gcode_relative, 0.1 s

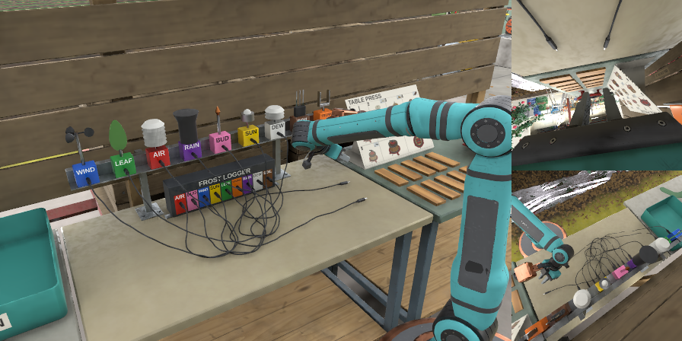R 621 -40 154, 4 -82 -58, 100 4 0, 23. Camera -346 925 768, 76 -47 -44, -54 -84 -4

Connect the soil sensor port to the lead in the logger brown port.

G91 G1 X12.0 Y-7.3 Z-17.1 A-0.2 B-0.1 C-1.9 S23.5
